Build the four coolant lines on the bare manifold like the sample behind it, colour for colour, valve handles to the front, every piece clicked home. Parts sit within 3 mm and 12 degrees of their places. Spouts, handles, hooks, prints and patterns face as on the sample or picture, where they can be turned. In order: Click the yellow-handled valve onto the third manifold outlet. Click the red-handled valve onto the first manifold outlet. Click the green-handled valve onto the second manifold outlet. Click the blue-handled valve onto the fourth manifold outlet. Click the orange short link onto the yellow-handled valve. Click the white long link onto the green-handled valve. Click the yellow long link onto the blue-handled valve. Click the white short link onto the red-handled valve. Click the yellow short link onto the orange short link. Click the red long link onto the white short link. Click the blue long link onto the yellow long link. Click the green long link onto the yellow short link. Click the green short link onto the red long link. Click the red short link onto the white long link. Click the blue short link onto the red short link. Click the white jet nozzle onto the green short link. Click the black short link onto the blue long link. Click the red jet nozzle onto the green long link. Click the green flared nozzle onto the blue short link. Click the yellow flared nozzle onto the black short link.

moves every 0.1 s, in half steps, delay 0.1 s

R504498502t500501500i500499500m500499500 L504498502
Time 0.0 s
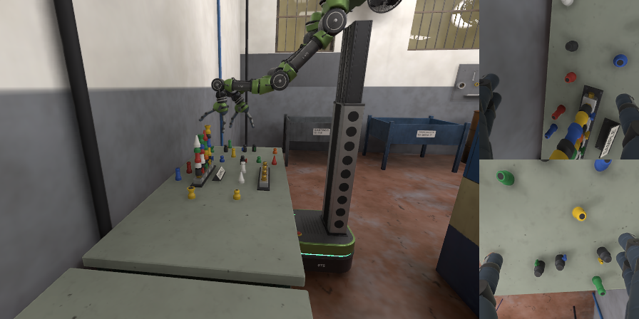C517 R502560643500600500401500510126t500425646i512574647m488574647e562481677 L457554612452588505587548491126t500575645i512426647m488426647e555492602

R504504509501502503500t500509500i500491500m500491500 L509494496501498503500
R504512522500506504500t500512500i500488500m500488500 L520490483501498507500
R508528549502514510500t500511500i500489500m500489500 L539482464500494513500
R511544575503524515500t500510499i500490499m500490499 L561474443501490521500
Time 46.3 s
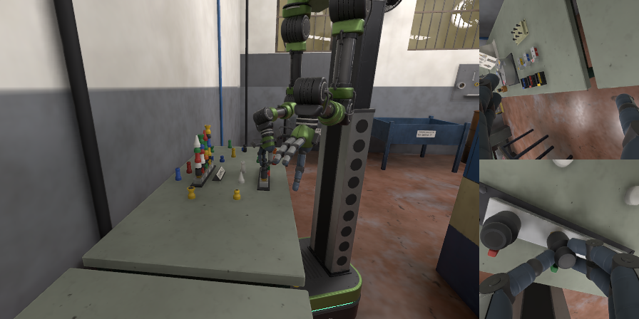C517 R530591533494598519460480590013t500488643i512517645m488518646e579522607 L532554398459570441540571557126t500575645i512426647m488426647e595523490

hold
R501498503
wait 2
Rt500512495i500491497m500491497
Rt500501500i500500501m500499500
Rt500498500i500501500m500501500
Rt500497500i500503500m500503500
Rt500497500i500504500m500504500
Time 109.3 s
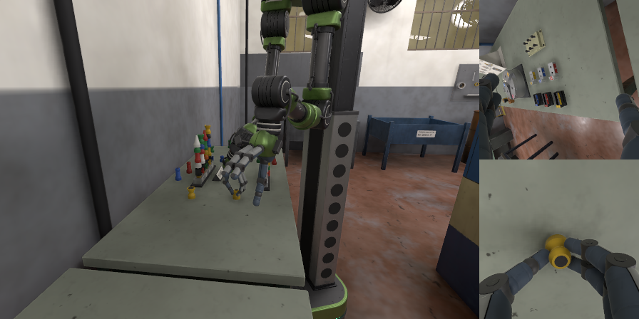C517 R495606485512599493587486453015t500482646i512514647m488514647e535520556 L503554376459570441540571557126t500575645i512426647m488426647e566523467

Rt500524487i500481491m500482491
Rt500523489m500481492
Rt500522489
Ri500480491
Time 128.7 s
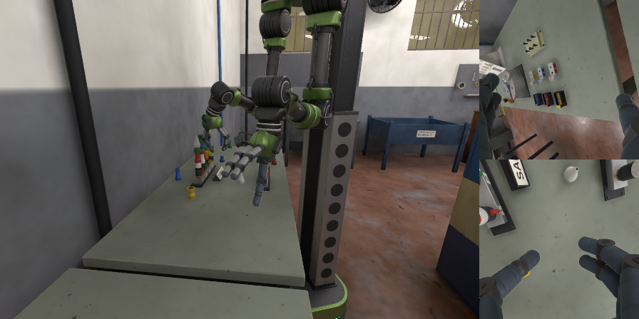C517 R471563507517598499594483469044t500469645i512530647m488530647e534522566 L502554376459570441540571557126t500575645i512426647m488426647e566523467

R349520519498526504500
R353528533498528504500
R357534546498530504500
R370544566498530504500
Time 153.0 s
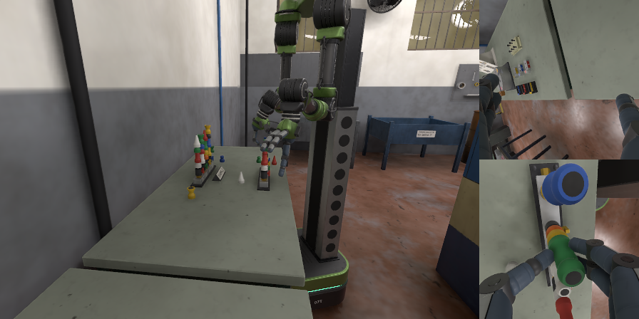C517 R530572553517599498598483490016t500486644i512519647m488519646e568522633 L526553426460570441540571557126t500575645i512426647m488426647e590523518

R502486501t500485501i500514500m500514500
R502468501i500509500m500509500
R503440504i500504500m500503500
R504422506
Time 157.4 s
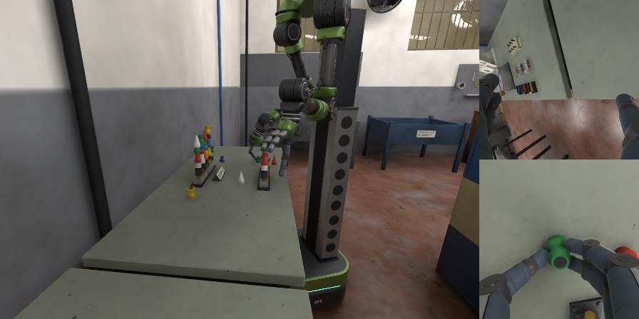C517 R528606612514599499599486490016t500480646i512515646m488513647e607510647 L526553426459570441540572557126t500575645i512426647m488426647e590523518

Rt500514495i500492497m500494496
Rt500513495i500490496m500490496
Rt500514494i500487495m500488495
R499500502t500515493i500486494m500487494
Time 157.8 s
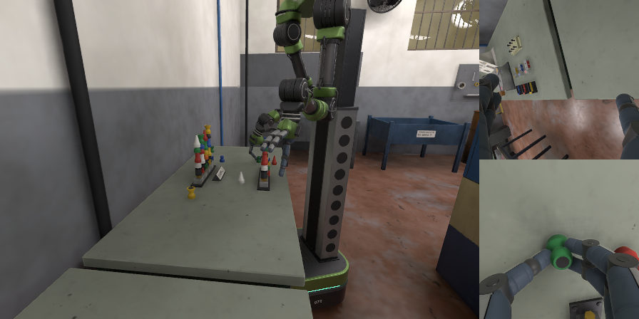C517 R528606612514599499599486490012t500484645i512515646m488514646e607510647 L526553426460570441540572557126t500575645i512426647m488426647e590523518

hold
Rt500515494
hold
hold
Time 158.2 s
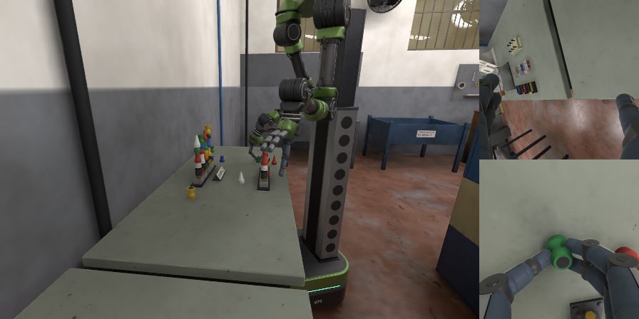C517 R528606612514599499599486490012t500485644i512514646m488513646e607510646 L526553426459570441540572557126t500575645i512426647m488426647e590523518

R500484500
R498464495
R488438476
R475418453
R460408425499502497500
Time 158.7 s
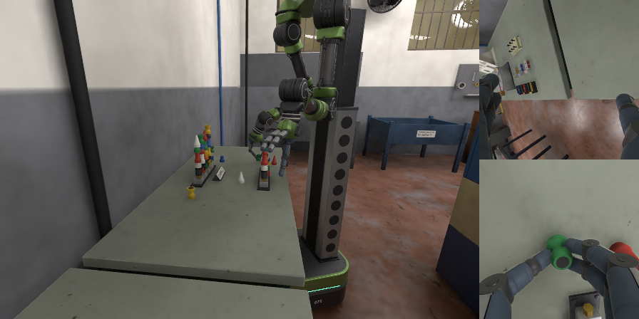C517 R527601611513599499599486490012t500485644i512514646m488513646e607510648 L526553426459570441540572557126t500575645i512426647m488426647e590523518

R451406403
R447408388t500516494i500485494m500486494
R449410380499500497500
R457412374t500514494m500487494
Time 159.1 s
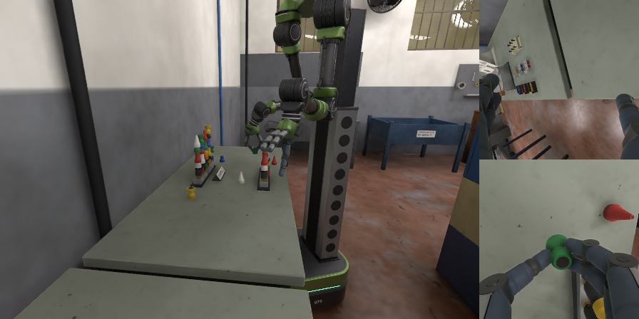C517 R520587597514599498598486490012t500485644i512514646m488513646e595514650 L526553426459570441540572557126t500575645i512426647m488426647e590523518

R466414370498500499500m500487495
R477420365
R490424362498500499500
R501432359
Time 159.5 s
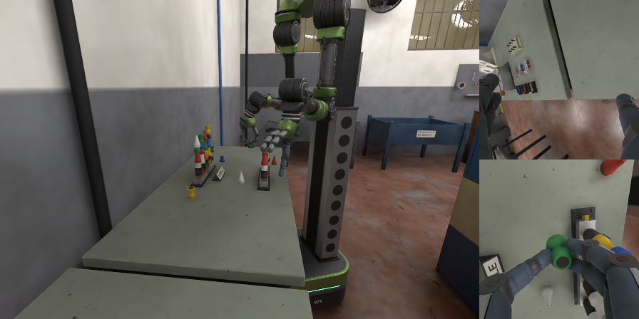C517 R513573576515599498598485490012t500485644i512514646m488513646e579520641 L526553426460570441540572557126t500575645i512426647m488426647e590523518

R513438356498500499500
R526446354
R537454353
R546462353497500501500
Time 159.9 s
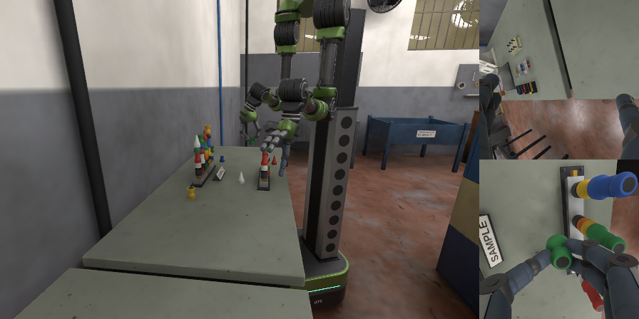C517 R514562552515599498598485490012t500485644i512514646m488513646e565523625 L526554426460570441540571557126t500575645i512426647m488426647e590523518

R553470357
R553484370
R548498390t500515494i500484493m500486494
R537516424498500499500t500518493i500482492m500484493
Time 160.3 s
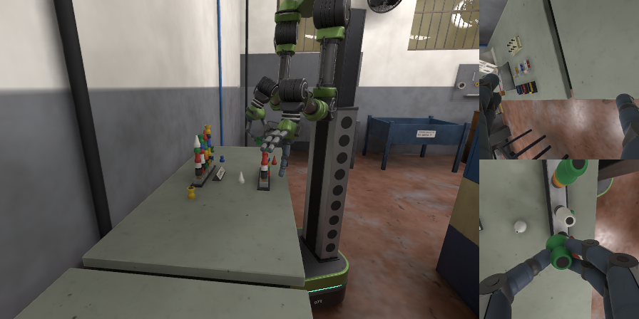C517 R522557528514599497598486490012t500485644i512514646m488513646e559521607 L526554426460570441540571557126t500575645i512426647m488426647e590523518

R522524457t500520491i500480491m500482492
R511522483t500519492i500481491m500483492
R505512496t500514494i500485493m500487494
hold
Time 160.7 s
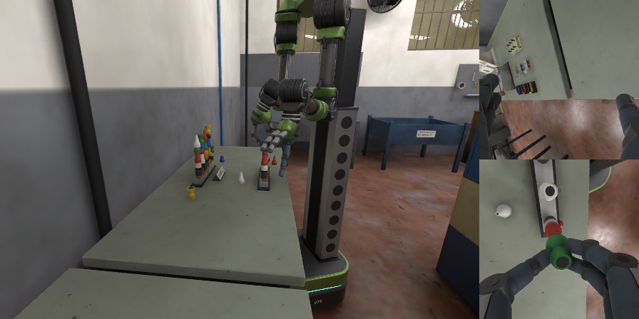C517 R527560518515599497598485490011t500485644i512514646m488513646e559519600 L526554426460570441540571557126t500575645i512426647m488426647e590523518

Rt500514495
hold
hold
hold
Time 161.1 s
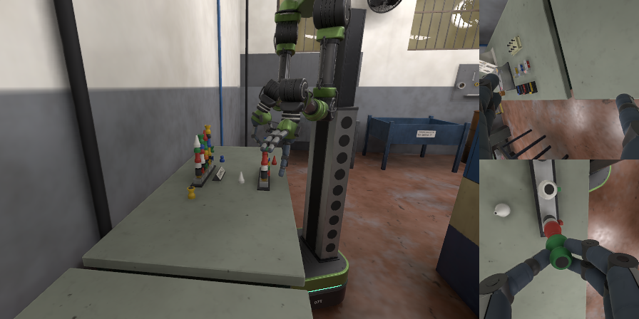C517 R527561517515599496598485490012t500484645i512514646m488513646e559519600 L526554426460570441540571557126t500575645i512426647m488426647e590523518

hold
R502498505
hold
hold
hold
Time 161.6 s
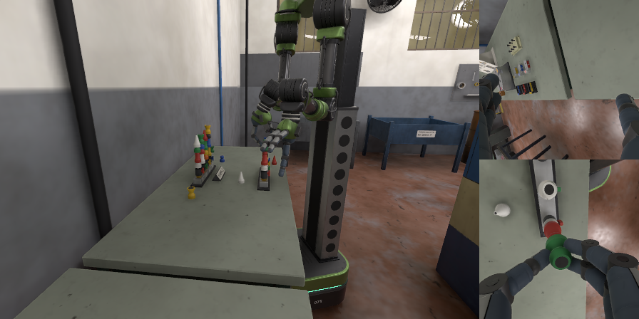C517 R527561518515599496598485490012t500484645i512514646m488513646e559519600 L526554426460570441540571557126t500575645i512426647m488426647e590523518

hold
R504506502500500504500
R504514502501500507500
R504524502
R504530502
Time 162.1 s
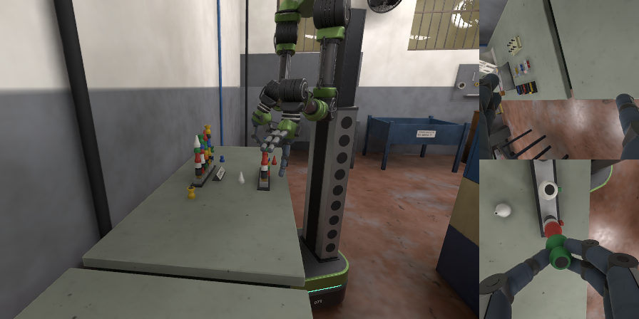C517 R527562518513599497599487490012t500484645i512514646m488513646e559519600 L526554426460570441540571557126t500575645i512426647m488426647e590523518

R502532501
R501534503
R499532502
R500536504t500516494i500484493
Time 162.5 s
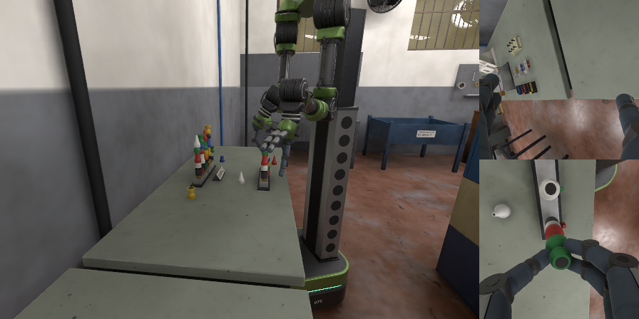C517 R527566517512599497599488490012t500484645i512514645m488513646e559519601 L526553426460570441540571557126t500575645i512426647m488426647e590523518

Rt500520491i500484495m500485494
R501532507t500519491i500483494
R501520507t500515494i500485495m500486495
R501510507t500510496i500487496m500489496
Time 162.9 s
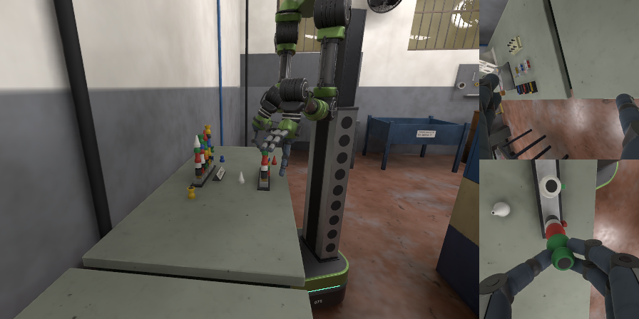C517 R527567517511599495599488490013t500486643i512517646m488515646e559519600 L527553426459570441540572557126t500575645i512426647m488426647e590522518

R503500508t500506498i500490497m500491497
R504494506t500502501i500493499m500495499
R504492506
Ri500495499
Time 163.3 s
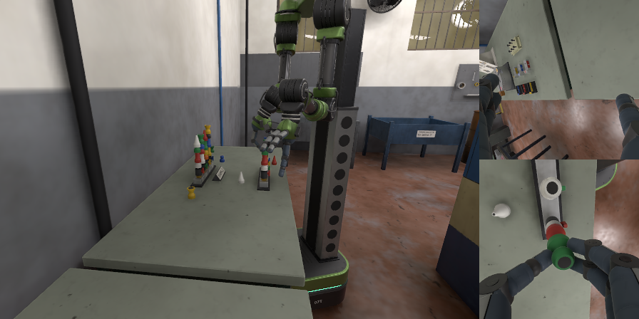C517 R527567517512599496599488490013t500486644i512517647m488515647e559519601 L526554426460570441540571557126t500575645i512426647m488426647e590523518

Rt500505498i500495498
hold
R502496501t500507497i500494497m500495498
Ri500493497m500494497
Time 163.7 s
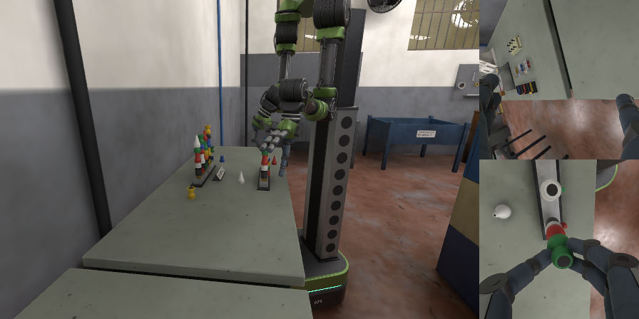C517 R527566518512599497599488490013t500485644i512516647m488514647e559519601 L526553426460570441540571557126t500575645i512426647m488426647e590523518

Rt500503499i500496499m500497499
R500498500t500499500i500500501m500500501
Rt500498500i500502500m500502500
R500500500t500497500i500503500m500503500
R499500502t500496500i500504499m500504499
Rt500492500i500508499m500510499
